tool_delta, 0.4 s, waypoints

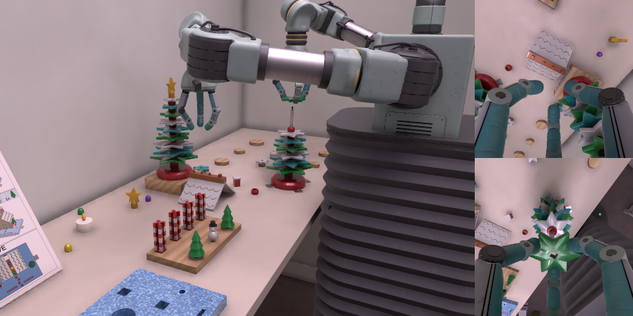R 168 182 1172, 1 100 0, 90 0 -43, 40, tips 0 -28 146, 24 14 146, -24 14 146. L -99 236 1045, 0 100 0, -85 0 -53, 34, tips 0 25 147, 21 -12 147, -22 -13 146. Base. Camera 455, 0 30 95, 100 -1 0

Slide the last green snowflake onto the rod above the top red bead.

R493499505500499500486t500511496i486493495m515492494 L500499499499500500501t500500500i500500500m500500500 B500500500
